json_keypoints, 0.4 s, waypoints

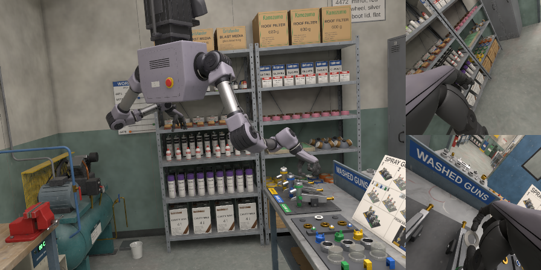R 342 -496 148, -2 2 -100, 48 -88 -3, 16, tips 15 24 109, 23 66 110, 5 45 63, -12 43 56, -28 40 51. L 401 362 363, 0 0 -100, -100 0 0, 96, tips 15 12 123, 26 -105 124, 5 -106 125, -16 -106 122, -40 -102 103. Base. Camera -1149 -1055 583, 78 62 -13, 61 -79 -8
{"right": {"points": [343.6, -498.3, 268.4, 333.1, -479.8, 148.9, 350.5, -511.6, 147.9], "thumb": [14.5, 23.9, 109.0], "index": [22.6, 65.8, 110.0], "middle": [5.0, 44.6, 63.4], "ring": [-11.8, 43.0, 56.3], "little": [-27.7, 39.8, 51.4]}, "left": {"points": [400.6, 362.0, 482.7, 342.6, 362.1, 362.7, 458.6, 362.2, 362.8], "thumb": [15.0, 12.0, 123.1], "index": [25.9, -105.4, 124.4], "middle": [5.0, -106.2, 125.3], "ring": [-16.1, -106.3, 121.7], "little": [-39.7, -102.0, 103.2]}, "base": [0.0, 0.0, 0.000]}

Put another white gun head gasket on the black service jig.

{"right": {"points": [387.7, -409.8, 283.5, 380.6, -397.5, 163.8, 390.8, -416.2, 163.2], "thumb": [16.7, 27.5, 107.4], "index": [22.6, 61.8, 108.1], "middle": [5.0, 44.6, 64.9], "ring": [-11.8, 42.1, 57.7], "little": [-27.7, 39.7, 52.6]}, "left": {"points": [400.7, 362.2, 482.8, 342.7, 362.3, 362.8, 458.7, 362.3, 362.8]}, "base": [0.1, 0.1, 0.000]}
